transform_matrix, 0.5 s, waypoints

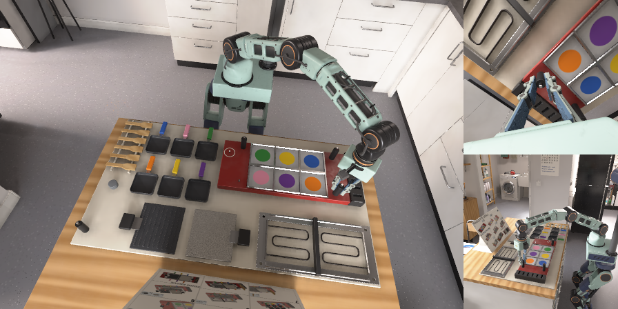R 552 420 87, 0 0 -100, -50 -87 0, 21. Base. Camera 1036 79 892, -57 -5 -82, -13 99 4
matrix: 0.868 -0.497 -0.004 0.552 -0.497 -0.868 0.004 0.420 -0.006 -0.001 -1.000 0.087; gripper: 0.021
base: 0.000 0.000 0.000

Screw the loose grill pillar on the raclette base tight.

matrix: -0.022 -1.000 -0.003 0.552 -1.000 0.022 0.003 0.420 -0.003 0.003 -1.000 0.086; gripper: 0.013
